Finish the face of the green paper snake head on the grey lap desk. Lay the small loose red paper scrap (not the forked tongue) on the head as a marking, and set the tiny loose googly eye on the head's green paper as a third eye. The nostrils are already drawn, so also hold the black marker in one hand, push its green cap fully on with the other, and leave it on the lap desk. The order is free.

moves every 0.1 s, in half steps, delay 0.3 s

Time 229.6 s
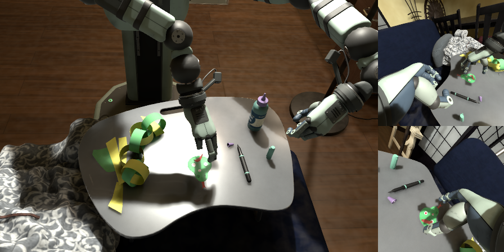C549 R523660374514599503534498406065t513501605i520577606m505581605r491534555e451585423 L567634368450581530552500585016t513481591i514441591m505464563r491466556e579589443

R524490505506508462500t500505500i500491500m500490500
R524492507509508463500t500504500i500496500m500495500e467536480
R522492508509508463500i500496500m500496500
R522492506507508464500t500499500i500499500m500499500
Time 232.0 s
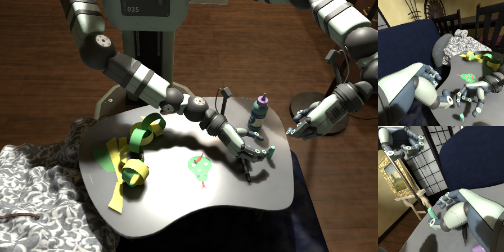C549 R560668378596528503503500400036t513515604i520563605m505564605r491534556e452629421 L567634368451581530552500585016t513481591i514441591m505464563r491466556e579589443

R522510497t500505500i500496500m500496500
R528512498i500496500m500496500
R526508497i500499500m500499500r500500499
R514504499t500507499i500497499m500497499r500500498
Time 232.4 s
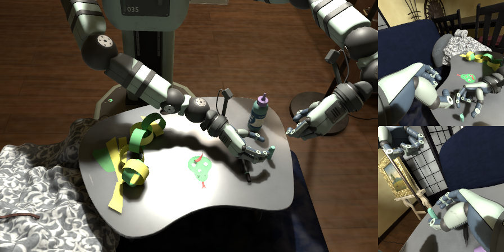C549 R562669377596528503503500400032t513517604i519561605m505562605r491534556e455630423 L567634368451581530552500585016t513481591i514441591m505464563r491466556e579589443

R504500501t500501500i500499500m500499500r500500499
Rt500501500i500499500m500499500
Rt500498501i500501501m500500501r500500501
Rt500502501i500497501m500497501
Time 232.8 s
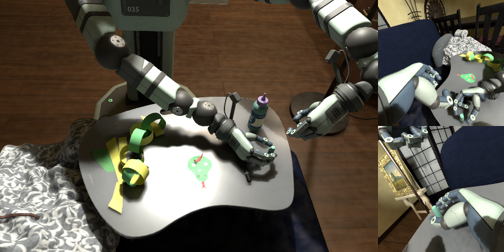C549 R566671377596528503503500400024t513522604i519558605m505559605r491534554e460632426 L567634368451581530552500585016t513481591i514441591m505464563r491466556e579589443

Rt500504500i500496500m500496500
Rt500505500i500494500m500495500
Rt500505500i500494500m500495500
Rt500504500i500495500m500495500
Rt500504500i500494500m500495500
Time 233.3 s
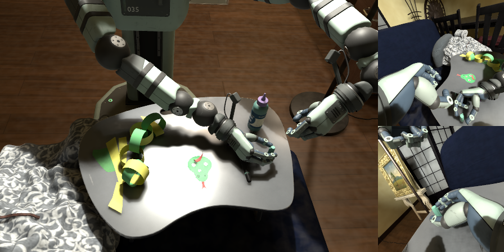C549 R566671377596528503503500400020t513524605i520556606m505556605r491534555e460632427 L567634368451581530552500585016t513481591i514441591m505464563r491466556e579589443

Rt500505500i500494500m500495500
Rt500501499i500498499m500499499
Rt500506498i500498499m500498499r500500499
Rt501511496i499496498m500497498r500500497
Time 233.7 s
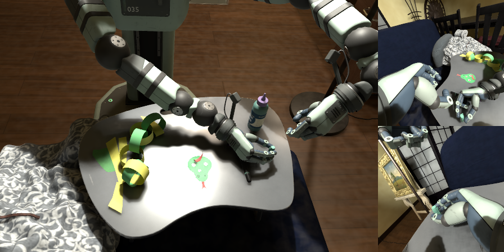C549 R566671377596528503503500400010t513527605i520549606m505550606r491534555e460632426 L567634368451581530552500585016t513481591i514441591m505464563r491466556e579589443

Rm500496498
Rt501510497i499495498m500495498
Rr500500498
Rr500500498
